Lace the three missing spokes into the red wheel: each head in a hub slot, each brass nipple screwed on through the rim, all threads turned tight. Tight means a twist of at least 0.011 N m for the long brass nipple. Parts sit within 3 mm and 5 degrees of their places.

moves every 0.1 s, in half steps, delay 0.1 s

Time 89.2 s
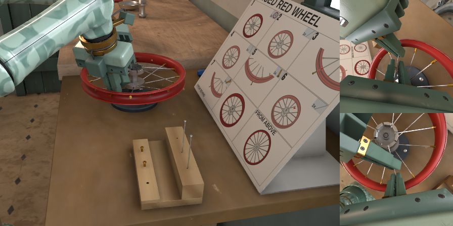C530 R473582418512594532593500464003e421550347 L477579423536568436438569538010e429551524

L502502502503498505500
L500504502515492534500e531480471
L496504503528484566500
L493504504537480591500
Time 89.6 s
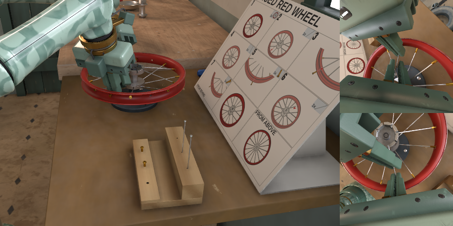C530 R473582418512594532593500464003e421550347 L477580424526578443426554540010e432550522

L489502504541476604500
L486498503544476607500
L488494500542476606500
L490492500537478594500
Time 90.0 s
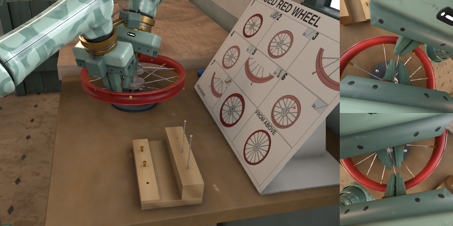C530 R473582418512594532593500464003e421550347 L475580424467589467407476530010e446541501

L492492502532482577490
L494494501519488545500
L498496498
L498498498500500502500
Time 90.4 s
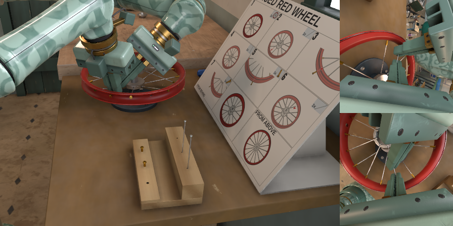C530 R473582418512594532593500464003e421550347 L474579424432569476427433512000e452537480

L498498498500500498500
L498500498495504487500
L500500498489506474500
L502502498484508460500
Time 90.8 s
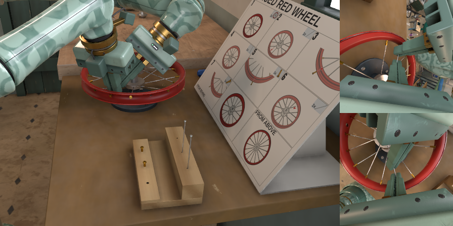C530 R473582418512594532593500464003e421550347 L474579425436573476423437515000e452537481

L502502498482510451500
L502502498480512449500
L504500497480512449500
L504500497480512449500
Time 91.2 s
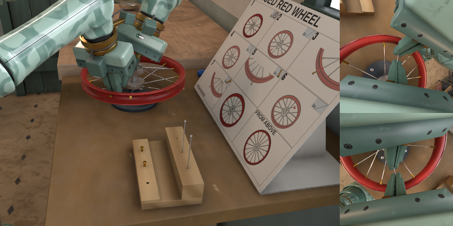C530 R473582418512594532593500464003e421550347 L475580424463587469408471528000e449539494

L503500495480512449500
L503500495480512449500
L503498495480512449500
L503498495480512449500
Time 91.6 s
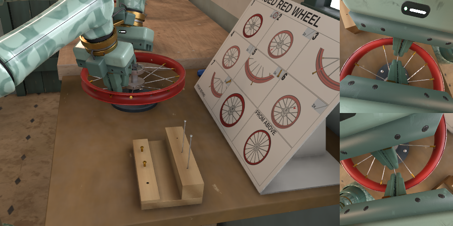C530 R473582418512594532593500464003e421550347 L476580424495590458408512537000e443542507

L503498495480512449500
L501498496480512449500
L501498496480512451500
L501498496481510459500
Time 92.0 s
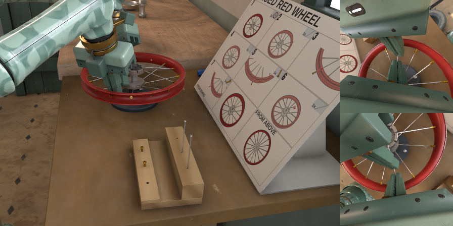C530 R473582418512594532593500464003e421550347 L477580424524579444424552540000e435547518

L501498496485508468510
L499498496493504483500
hold
L500500500500500500500
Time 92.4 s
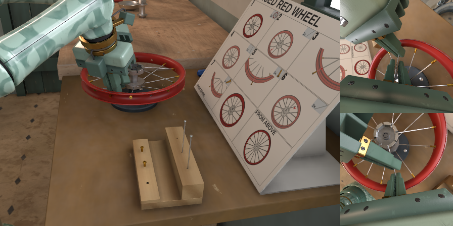C530 R473582418512594532593500464003e421550347 L477579423536568436438569538010e429550524

L500502500503498505500
L500504502515492534500
L496504503528484566500
L493502504537480591500
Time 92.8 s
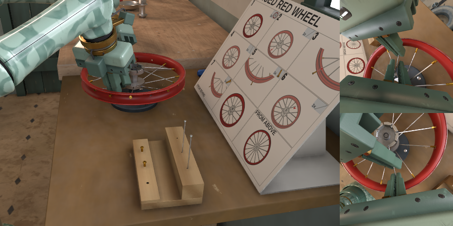C530 R473582418513594532593500464003e421550347 L477580424526578443426554540010e432550522

L489502504541476604500
L486498503542476608500
L486494503542476606500
L490492502539478594500
